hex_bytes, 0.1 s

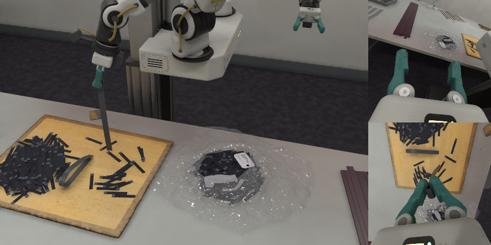R -225 556 961, -30 95 -5, 3 6 100, 2. L 426 576 1361, -20 23 -95, -98 -1 20, 72. Camera 838, 0 58 81, 100 0 0

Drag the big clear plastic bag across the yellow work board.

86185C82B7C78068C1FAF800800800800800800000
